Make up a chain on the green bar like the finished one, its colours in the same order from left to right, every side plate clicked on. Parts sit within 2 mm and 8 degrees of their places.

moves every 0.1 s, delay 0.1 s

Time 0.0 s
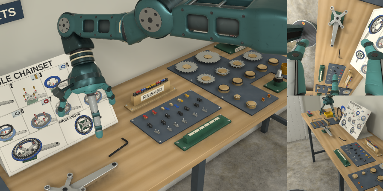C533 R465646453500600500463500593148t500416653i573542653m427542653e513568437

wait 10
R499500499
R498501498500499500500
R495504494500496501500
R491507491500493501500
R486510488501490502500
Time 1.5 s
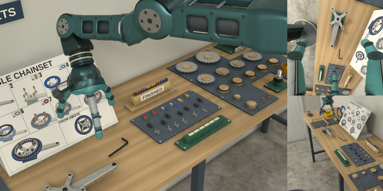C533 R465647451500600500461500592148t500416653i573542653m427542653e512568436

R481512485502486504500
R476513485503482507500
R472514486504478509500
R472512489506476510500
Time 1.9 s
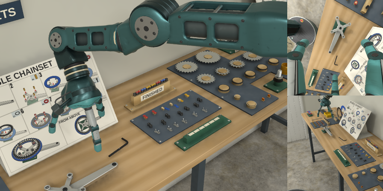C533 R459652441491600498440496580148t500416653i573542653m427542653e509572429

R482507494505484507500
R493501499502494503500
hold
hold
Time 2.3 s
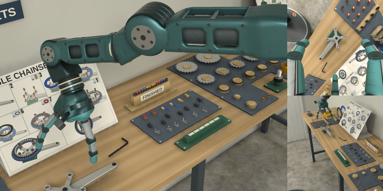C533 R454655436482598497426489567148t500416653i573542653m427542653e508572426

hold
hold
R499500500500499500500
R497501501501497502500
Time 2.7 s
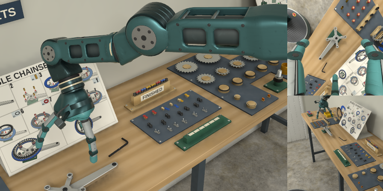C533 R454655436482598496426489567148t500416653i573542653m427542653e508572427

R494502502502494504500
R490501503504491505500
R486502503505487506500
R483501503506483508500
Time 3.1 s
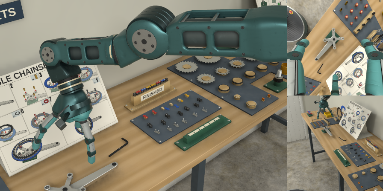C533 R450655436476597495420483558148t500416653i573542653m427542653e508576425

R481502501507480509500e498516493
R479500500508478510500e497517493
R479501498509475510500e498521490
R479499496510471510500e499523489
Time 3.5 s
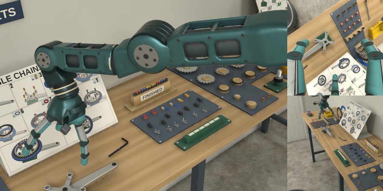C533 R443656433464593489412469535148t500416653i573542653m427542653e509582423

R480498492511469510500e500526488
R483498489511467509500e501527486
R486498485512465508500e502528484
R490497482512464506500
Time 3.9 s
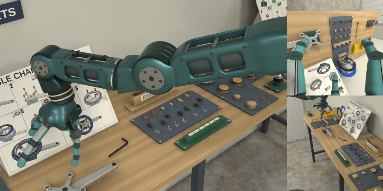C533 R437655425454585475415449485148t500416653i573542653m427542653e512595416

R496497480513464504500
R501498478513463503500
R507498477513463501500
R512497477513464499500
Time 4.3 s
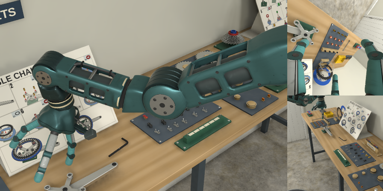C533 R439654417458583464440444443148t500416653i573542653m427542653e516604412

R517498478514465497500
R521497479514466495500
R524497481513469494500
R526497483513471493500
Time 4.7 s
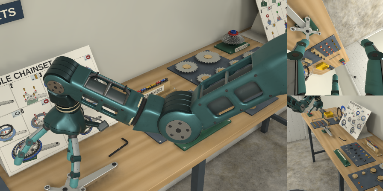C533 R451653411475590464487460409148t500416653i573542653m427542653e525617405

R529496486513473492500
R530495488512475491500
R529494490511478491500
R528494492510481491500
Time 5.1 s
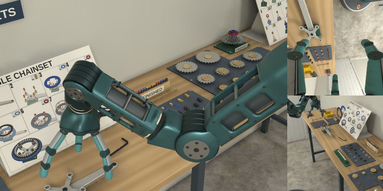C533 R464651412487596476519478404148t500416653i573542653m427542653e532624401

R526494493509484491500
R524494495507486492500
R520495496506489493500
R517496497505491494500
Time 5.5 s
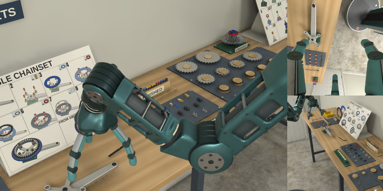C533 R476648415497600493544495410148t500416653i573542653m427542653e539630398

R513496498504493496500
R509498498503496497500
R504499499
hold
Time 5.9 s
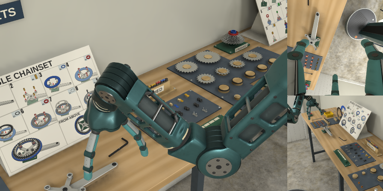C533 R481647417499600500551500414148t500416653i573542653m427542653e542631398

hold
hold
B500500498
B500500491
B500500480
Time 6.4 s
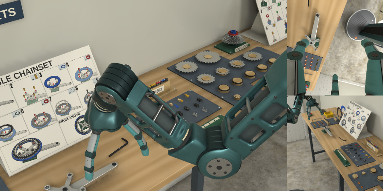C533 R481647417500600500551500414148t500416653i573542653m427542653e542631398

B500500469
R501500501 B500500458
B500500449
B500500441
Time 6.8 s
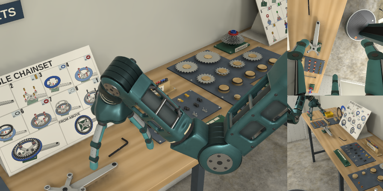C533 R486647428500600500542500409148t500416653i573542653m427542653e545631404

R501500500 B500500434
B500500428
B500500424
R501499501 B500500421
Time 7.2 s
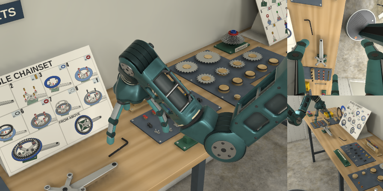C533 R499647449500600500523500403148t500416653i573542653m427542653e552631414

B500500420
B500500420
B500500422
R500500499 B500500425
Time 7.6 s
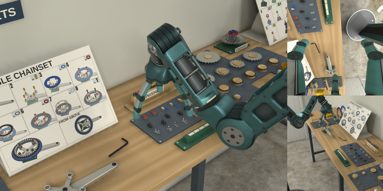C533 R519647469500600500499500400148t500416653i573542653m427542653e562631423

B500500429
B500500436
B500500444
B500500452
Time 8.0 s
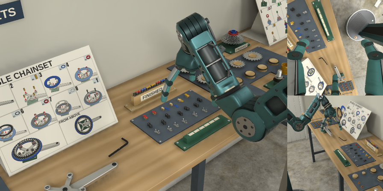C533 R538647481500600500481500402148t500416653i573542653m427542653e570631427

B500500462
R499500499 B500500473
B500500483
R499500499 B501500494
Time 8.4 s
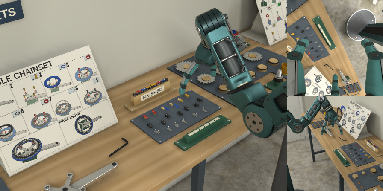C533 R551647487500600500469500405148t500416653i573542653m427542653e576631430

B507500505
B518500515
B530501524
R500502505499499500500 B541501533
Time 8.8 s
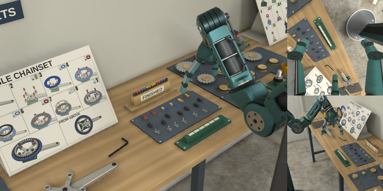C533 R551647489500600501470501405148t500416653i573542653m427542653e577631432

R500502505 B550502539
B558502545
B562503548
R498500500 B565503550
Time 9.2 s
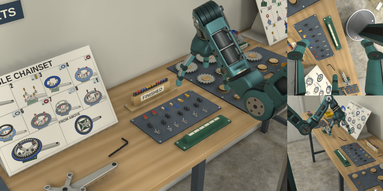C533 R547647505500600500484500401148t500416653i573542653m427542653e580631454

B565503550
R499500500 B564503549
B560503546
B553502541
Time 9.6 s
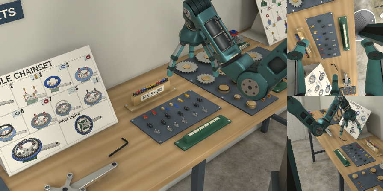C533 R539647520500600500497500400148t500416653i573542653m427542653e579631471

B544502533
R500499497 B535501527
B523501517
R501499497 B511501508
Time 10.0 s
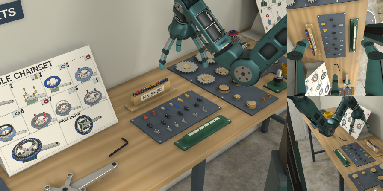C533 R532647533500600499508499400148t500416653i573542653m427542653e577631489

hold
hold
R500499498
hold
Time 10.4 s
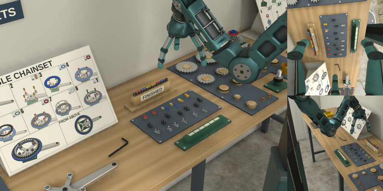C533 R532647533500600500509500400148t500416653i573542653m427542653e577631490

hold
hold
hold
hold
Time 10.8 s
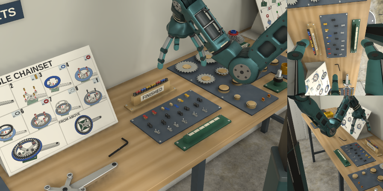C533 R532647533500600500509500400148t500416653i573542653m427542653e577631490

hold
R504500502500501500500
R510500507500502500500
R512500508500503500500
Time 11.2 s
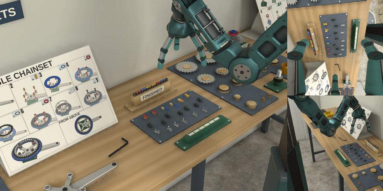C533 R532647533500600500509500400148t500416653i573542653m427542653e577631490

R508500505
hold
hold
hold
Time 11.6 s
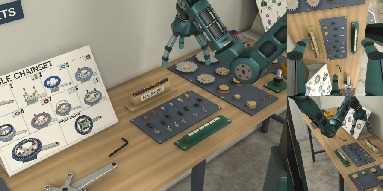C533 R536647536500600500506500400148t500416653i573542653m427542653e579632491

R501500500500501500500t500503500i498499500m502499500
R503501500500504500500t500508500i493496500m507496500
R507503500500509500500t500512500i490494500m510494500
R512505499500514500500t500511500i490494500m510494500
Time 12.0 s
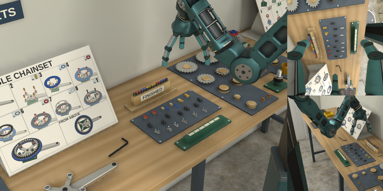C533 R536647536500600500502500400141t500421653i568539653m432539653e579632490

R517509499500521500500t500508500i491495500m509495500
R520514499500526500500t500505500i491495500m509495500
R524520498500523499500t500504500i491495500m509495500
R525524498500518499500t500505500i491495500m509495500
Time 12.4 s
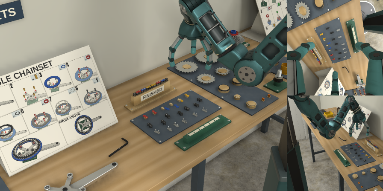C533 R544652535500600500470500405116t500432653i557533653m443533653e584634489

R524529499500518500500t500507500i491495500m509495500
R521533499500519500500t500508500i490494500m510494500
R516537499500521500500t500509500i490494500m510494500
R510539499500521500500t500508499i490494498m510494498
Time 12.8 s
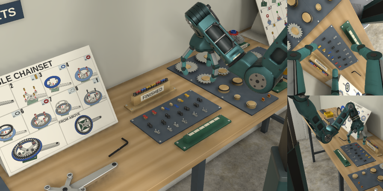C533 R553663535500600500449500414097t500439653i547527653m453527653e590638486

R505540500500519500500t500508500i490494493m510494493
R502540500500516499500t500508500i490494489m510494489
R500539500500509500500t500510500i489494486m511494486
R500536500t500512494i490494490m510494490
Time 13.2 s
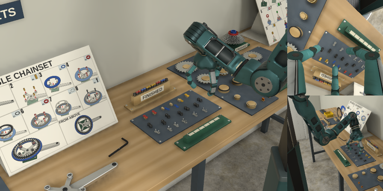C533 R556683535501600500425500433067t500450653i533519645m467519645e594639484

R500533500t500512489i491495494m509495494
R500529499t500511486i491495498m509495498
R500523499t500511489i495497499m505497499
R500519500t500509494i495497500m505497500
